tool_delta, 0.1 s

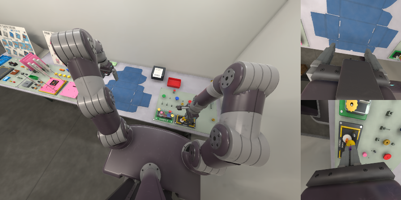R 262 686 252, -1 100 -1, -10 1 99, 7. L -288 540 495, 0 100 0, 97 0 -24, 94. Base. Camera 753, 0 87 50, 100 0 0

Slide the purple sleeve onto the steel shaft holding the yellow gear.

R500500506500500500493 L500500500500500500500 B500500500
